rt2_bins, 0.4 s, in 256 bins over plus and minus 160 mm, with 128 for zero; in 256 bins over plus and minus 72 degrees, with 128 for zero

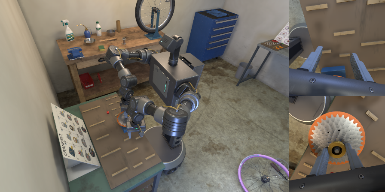R 415 56 991, 0 0 -100, 62 78 0, 39. L 433 259 1006, 0 0 -100, 96 -26 0, 63. Base. Camera 673 812 1905, -34 -65 -68, -91 42 4

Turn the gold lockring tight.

0 128 128 128 128 128 43 187 128 128 128 128 128 128 109 128 128 128
